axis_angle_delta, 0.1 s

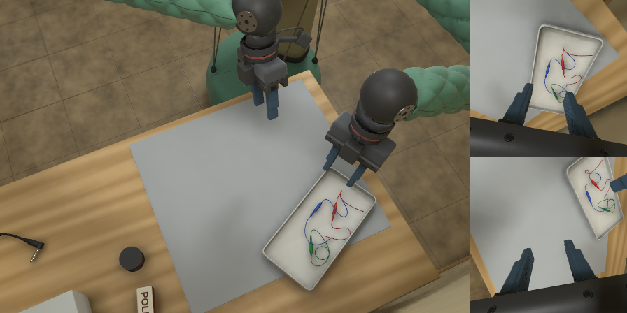R 659 290 173, 24 26 -94, 50 80 35, 45. L 705 482 136, 29 -6 -95, 20 98 0, 45. Camera 1090 463 914, -37 -21 -90, -48 88 -1

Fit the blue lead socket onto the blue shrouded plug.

right position: 0.0 0.0 0.0; rotation: -0.65 -0.76 -0.04 0.1
left position: 0.0 0.0 0.2; rotation: -0.32 0.94 -0.09 0.1
